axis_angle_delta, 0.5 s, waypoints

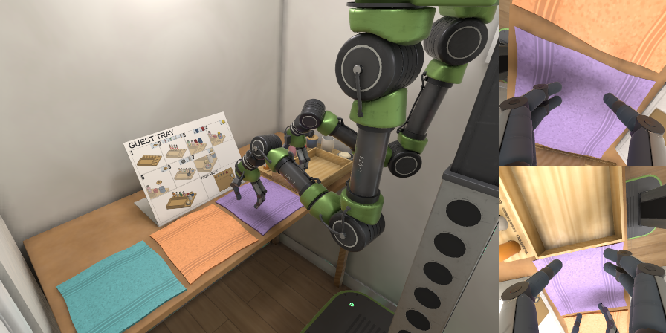R 433 0 113, 0 0 -100, -99 13 0, 61, tips 0 -39 146, 12 38 147, -12 38 147. L 458 213 51, -1 0 -100, 97 25 -1, 61, tips 0 40 145, 12 -39 147, -12 -39 147. Base. Camera -174 798 677, 63 -59 -50, -69 -72 -2

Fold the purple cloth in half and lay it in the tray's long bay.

right position: 2.3 5.3 -5.2; rotation: -0.01 -0.02 1.00 8.1; gripper: 6.1; thumb: 0.0 0.0 0.0; index: 0.0 0.0 0.0; middle: 0.0 0.0 0.0
left position: 0.1 0.0 -1.4; rotation: 0.12 -0.99 -0.07 0.1; gripper: 6.1; thumb: 0.0 -0.1 0.0; index: 0.0 0.0 0.0; middle: 0.0 0.0 0.0
base: 0.0 0.0 0.0
